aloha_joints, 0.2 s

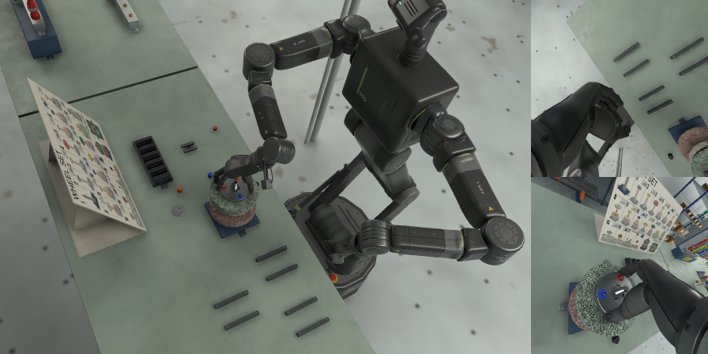R joints 86 7 -96 84 51 -97 112, 523 -3 1015, 2 0 -100, 82 -57 1, 86, tips 16 -4 125, 23 97 127, 6 96 125, -10 43 56, -22 42 51. L joints 87 78 -91 111 96 -78 125, 392 320 1047, 8 -75 -66, 1 -66 75, 40, tips 15 -19 124, 21 -74 125, 4 -75 125, -12 -75 122, -28 -77 109. Torso joints 392. Base. Camera 965 696 2294, -35 -45 -82, -87 48 11
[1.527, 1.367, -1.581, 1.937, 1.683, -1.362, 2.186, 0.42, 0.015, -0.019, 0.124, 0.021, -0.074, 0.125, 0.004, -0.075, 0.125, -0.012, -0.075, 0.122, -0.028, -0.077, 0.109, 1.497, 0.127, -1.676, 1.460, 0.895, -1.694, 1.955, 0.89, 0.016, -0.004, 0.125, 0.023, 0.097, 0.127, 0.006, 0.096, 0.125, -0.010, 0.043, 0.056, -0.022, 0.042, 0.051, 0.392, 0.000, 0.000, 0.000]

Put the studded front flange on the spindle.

[1.527, 1.366, -1.581, 1.936, 1.683, -1.362, 2.186, 0.42, 0.015, -0.019, 0.124, 0.021, -0.074, 0.125, 0.004, -0.075, 0.125, -0.012, -0.074, 0.122, -0.028, -0.077, 0.109, 1.496, 0.125, -1.677, 1.455, 0.893, -1.691, 1.952, 0.84, 0.015, -0.003, 0.125, 0.023, 0.097, 0.127, 0.006, 0.096, 0.125, -0.010, 0.043, 0.056, -0.022, 0.042, 0.051, 0.392, 0.000, 0.000, 0.000]
